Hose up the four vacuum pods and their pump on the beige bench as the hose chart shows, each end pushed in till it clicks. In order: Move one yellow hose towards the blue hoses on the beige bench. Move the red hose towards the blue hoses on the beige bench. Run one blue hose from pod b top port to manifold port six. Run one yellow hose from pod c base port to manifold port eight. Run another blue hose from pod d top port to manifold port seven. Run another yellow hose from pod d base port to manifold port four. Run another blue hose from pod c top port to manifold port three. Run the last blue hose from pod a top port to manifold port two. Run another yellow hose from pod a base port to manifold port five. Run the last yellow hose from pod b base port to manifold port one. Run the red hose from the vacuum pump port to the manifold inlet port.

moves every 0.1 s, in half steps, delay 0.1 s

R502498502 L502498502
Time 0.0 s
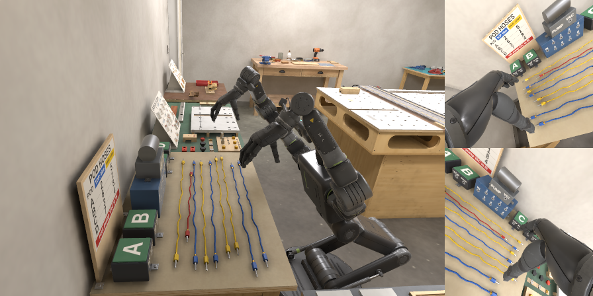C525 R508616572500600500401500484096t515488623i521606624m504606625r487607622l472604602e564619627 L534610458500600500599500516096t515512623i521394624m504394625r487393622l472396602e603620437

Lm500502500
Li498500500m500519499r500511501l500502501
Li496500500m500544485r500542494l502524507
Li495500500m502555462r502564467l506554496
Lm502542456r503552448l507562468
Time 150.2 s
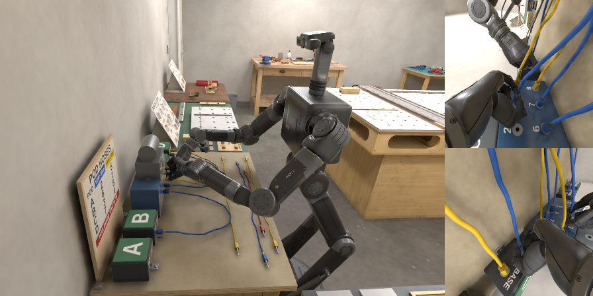C525 R442687572421560513512535407003t519533607i519558608m507545563r490543556l478542550e544656619 L445673533423562513504524403002t519466606i519442608m506455563r490457556l478458551e543652456

Rt500519489i504482487 L501490494
Rt500521487i504480485
Rt501524485i505478483
Rt502526483i506476481m500499500
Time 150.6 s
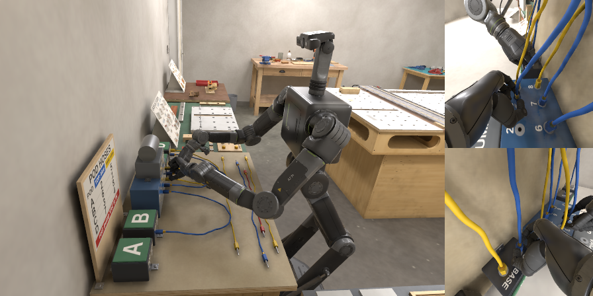C525 R442687572417554510511535407004t519533607i518558608m507546562r490543556l478542550e546657620 L445672533416554510504524403003t520466606i518442608m506455563r490457556l478458551e546655457

R500494498t500514493i503486492 L501494494t500488493i503513492
R500498498500500500500t499500500i499500500m500501500 L502496496t500501500i500501500
Rt500499500i500501500m500501500 L502498498i500499500
Rt500498500i500502500 Lt500502500i500498500
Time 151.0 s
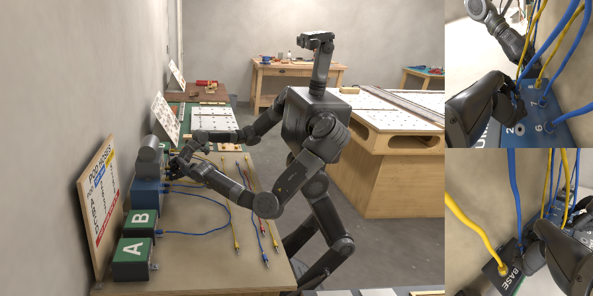C525 R442687572416554510511535407004t519533607i518558609m507545562r490543556l478542550e546657620 L445672533416554510504524403003t520467607i518442608m506455563r490457556l478458551e547655457

R502500500t500497500i500502500 Lt500502500i500498500
R504500500500502500500i500503500 L502498498t500503500i500498500
Rt500496500i500503500 L502496498t500503500i500497500
R506498501t499499499i499504499m500499502r500499502l500499501 Lm500500501r500501501l500500501
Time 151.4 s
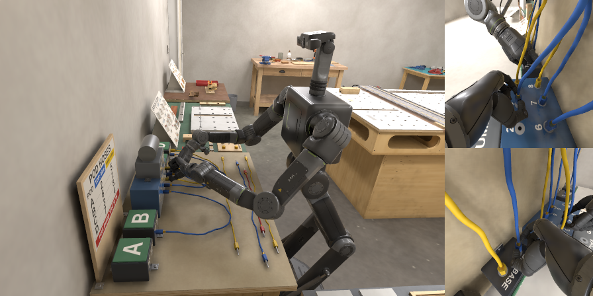C525 R441687572416554510511535407009t519529608i518560609m507546562r490543556l478542550e546657620 L445672533416554510505525403007t520469607i518439608m506455563r490457556l478458551e547655458

Rt499501499m500499505r500498504l500499503 L502496498t499500500m500501505r500502503l501501504
Rm500497508r500497505l501498506 Lt498499500m500502507r500504505l501501503
Rm500498507r500499506 Lm500502508r500502506l501502505
Ri500499500m499499507l500499502 Lm500500506l500500503
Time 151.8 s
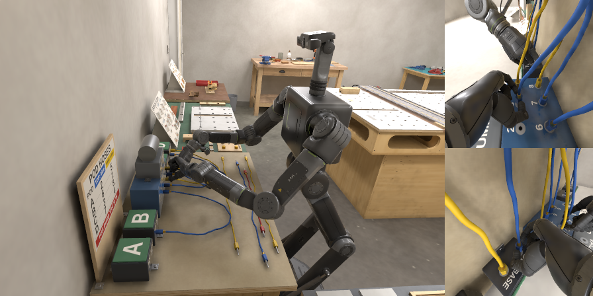C525 R442687572416554511511535407010t518529607i518564608m507544567r490541559l478540554e547657621 L445672533416554510505525403009t519471607i518437608m506457567r490459559l478459554e547655458

Rr500501503l500500502 Lt499499500m500499504l500500503
Rr500500502 Lr500500502l500500502
Rr500500502 Lr500500502
R502496500l501500502 L504496498m500500501r500500502
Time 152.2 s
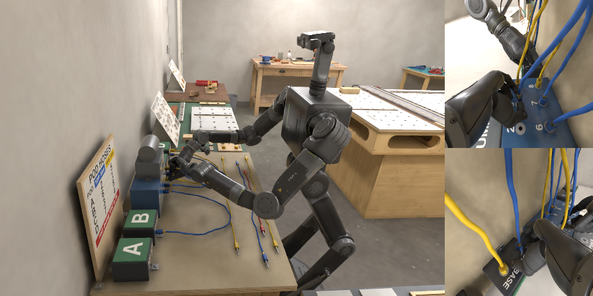C525 R442687572416554511511535407009t518530607i518564608m506543573r490541564l478539557e547657621 L445672533416554510505525403008t518470607i518437608m506456573r490460564l478460558e547655458

Rr500499501 Lr500500502l501500501
Rr500499501
Rl500500501
Ll500501501
hold
Rt499503500i500497500 Lt500497500i500503500
Rt500505500i501495500 Lt500495500i500505500
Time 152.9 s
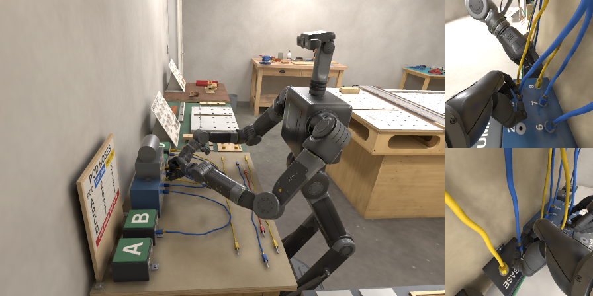C525 R442687572416554511511535407009t518530607i518564608m506543573r490540566l479539560e547657621 L445672533416554510505525403008t518470607i518437608m506457574r490460566l479461560e547655458

Rt500505500i501495500 Li500505500
Ri501495500 Lt500501500i501505500
Rt500502498i500496498 Lt500497497i501505497l500500499
Rt501512493i502487492m500500498r500501498l500500498 L502498498t502487491i503513491m500500497r500500498l501499498
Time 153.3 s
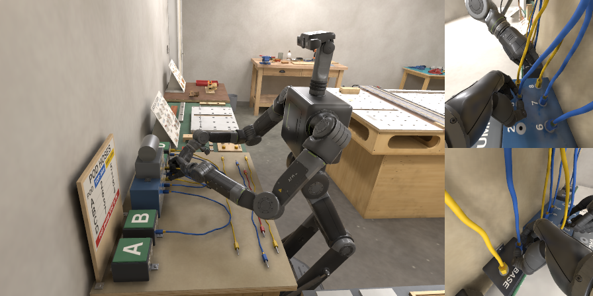C525 R442687572416554511511535407003t518533607i518560609m506543573r490540566l479539560e547657621 L445672533416554510505525403004t518468607i518441609m507457574r490460566l479461560e547655458

R502498498t502521486i504480485m501500497r500500497 Lt503477485i504519485r500500497l501500497
Rt503523485i505478484l501500497 Lt503476485i503521484m500500497l501499497
Rt503524484i505477483m500500497r500500497 Lt503475484i502523483m500500497r500500497
Rt503524484i505476483m500500497r500500497l501501498 Lm500500497r500500497l500500498
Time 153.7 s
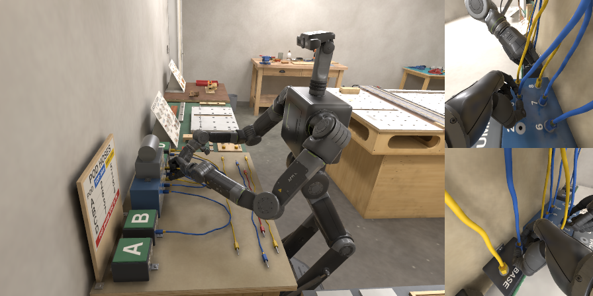C525 R442687572416554511510535407002t518534606i519559608m507543571r490540563l479539557e547657621 L445672533416554510505525403003t517467606i520442608m507456571r490460563l479460557e547655457

Rm500500497r500500497l501500498 Lm500500497l500500498
Ri505476482m500500497r500500497l500500498 Lm500500497r500500497l500500498
hold
Rt503524483m500500497r500501497l500500498 Lm500500497r500499497l500499498
hold
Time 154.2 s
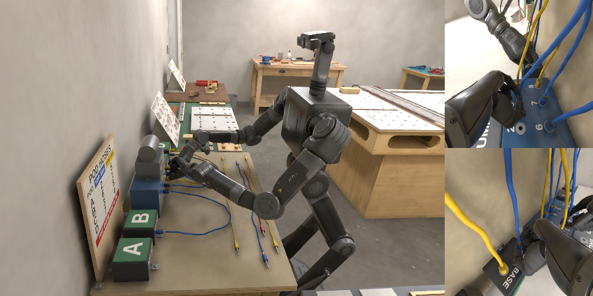C525 R442687572416554511511535407002t518534607i518559609m506543565r490541558l479540553e547657621 L445672533416554510505525403002t517466607i519441609m507456566r490460558l479460553e547655457

Lm500500497r500499498l500499498
Rm500501498r499501498l500501498 L500496498
hold
Lm500499499r499499499l500499499
Rm500501499r500502499l500501499
hold
Lr500498499
R498496498 L496496498
